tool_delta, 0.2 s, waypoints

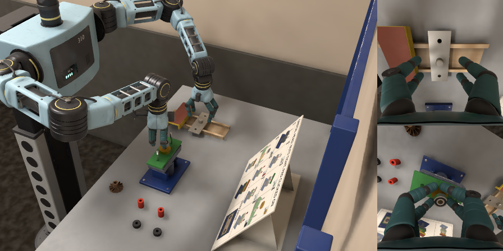R -89 883 1001, 0 100 0, 5 0 100, 1, tips 19 -11 128, 19 6 126, -19 20 131, -19 -19 131. L 63 971 1268, 0 100 0, 90 0 -44, 68, tips 19 42 131, 19 -43 131, -19 -42 131, -19 42 131. Base. Camera 1035, 1 63 78, 100 -1 0

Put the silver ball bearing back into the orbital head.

R499499502500500500499t500500500i500500499m500485495r500515495 L500500500500500500499t500500500i500500500m500500500r500500500 B500500500
